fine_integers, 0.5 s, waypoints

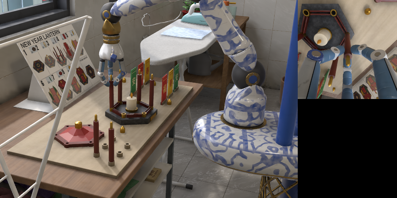R 543 -33 149, 0 1 -100, 98 -20 -1, 15, tips 0 -15 146, 14 8 147, -14 8 147. Base. Camera 187 1442 671, 14 -92 -36, -99 -16 3
54338,-3252,14875,-24273,-19833,1,1538,0,-1487,14615,1398,805,14660,-1396,796,14660,0,0,0

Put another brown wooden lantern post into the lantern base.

54324,-3196,16106,-24331,-19719,61,2988,0,-2224,14617,2014,1194,14644,-2013,1136,14643,23,-44,-1
